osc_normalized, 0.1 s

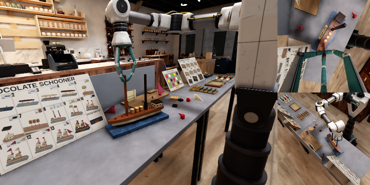R 474 119 253, -3 0 -100, -98 21 3, 5, tips 0 -7 199, 8 5 199, -8 5 199. Base. Camera -14 535 386, 66 -69 -30, -73 -68 -3

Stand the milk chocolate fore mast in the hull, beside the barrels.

[0.000, 0.002, 0.000, 0.001, 0.004, -0.001, 1.00, 0.000, -0.008, 0.007, 0.000, 0.000, 0.000, 0.000, 0.000, 0.000, 0.000, 0.000, 0.000]
